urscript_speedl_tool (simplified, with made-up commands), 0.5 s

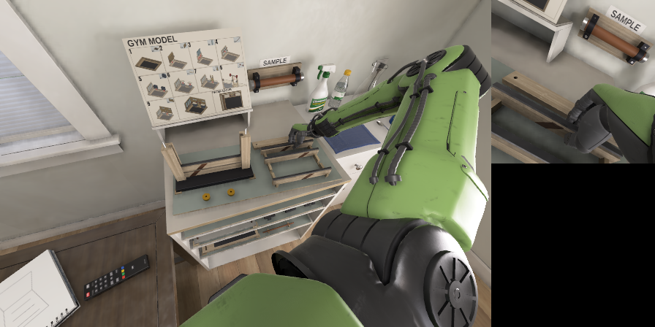R 210 579 559, -12 99 -3, -23 0 97, 7, tips 15 35 124, 24 57 125, 6 57 126, -10 40 61. Base. Head -33 52. Camera 619, 0 79 62, 100 0 0

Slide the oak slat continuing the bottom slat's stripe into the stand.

speedl(in_tool([0.004, 0.002, -0.033, 0.00, 0.00, 0.00]), a=5)
rq_move(255)
set_thumb([0.000, 0.000, 0.000])
set_index([0.000, 0.000, 0.000])
set_middle([0.000, 0.000, 0.000])
set_ring([0.000, 0.001, -0.007])
set_base([0.000, 0.000, 0.000])
set_head([0.00, 0.00])
